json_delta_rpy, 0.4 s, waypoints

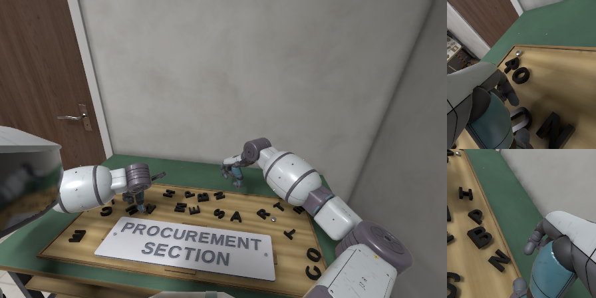R 800 -279 121, 1 0 -100, 82 57 1, 28, tips 24 25 133, 25 92 135, 8 54 93. L 716 144 36, -1 1 -100, -64 -77 0, 28, tips 24 -25 133, 25 -92 135, 8 -54 93. Base. Camera 28 -204 689, 89 -4 -46, -2 -100 5

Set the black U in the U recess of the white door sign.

{"right": {"position": {"x": -0.1, "y": -0.2, "z": -0.1}, "thumb": {"thumb_x": 0.1, "thumb_y": 0.3, "thumb_z": 0.0}, "middle": {"middle_x": -0.7, "middle_y": 0.0, "middle_z": 0.1}}, "left": {"position": {"x": 0.9, "y": 20.7, "z": -29.7}, "rotation": {"roll": -0.3, "pitch": 0.0, "yaw": -3.8}, "thumb": {"thumb_x": 0.1, "thumb_y": 0.2, "thumb_z": 0.0}, "middle": {"middle_x": 0.0, "middle_y": 0.0, "middle_z": -0.2}}, "base": {"forward": 0.0, "left": -0.1, "turn_left": 0.0}}
